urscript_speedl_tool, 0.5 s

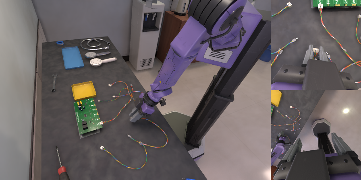R 98 177 845, 0 100 0, 36 0 93, 94. L 36 578 431, -49 87 -8, -16 0 99, 19. Camera 1421, 6 68 73, 100 -8 0

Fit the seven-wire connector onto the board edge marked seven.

speedl(in_tool([0.000, 0.000, 0.000, 0.00, 0.00, 0.00]), a=5) # right
rq_move(0) # right
speedl(in_tool([0.178, 0.077, 0.077, 0.16, -0.01, -0.27]), a=5) # left
rq_move(255) # left
